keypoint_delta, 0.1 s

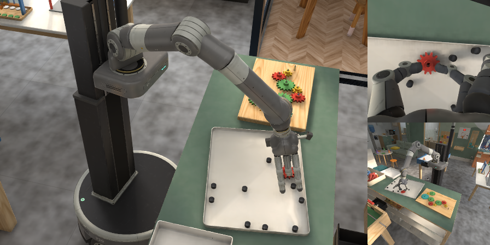R 395 1309 1187, 27 96 -6, -10 -3 -99, 27, tips 0 -26 158, 30 124 157, 0 24 160, -30 124 157. Base. Camera 1350, 0 67 74, 100 0 0

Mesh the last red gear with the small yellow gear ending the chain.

R500514500500499493500499502t500500500i500500500m500500500r500500500 B500500500
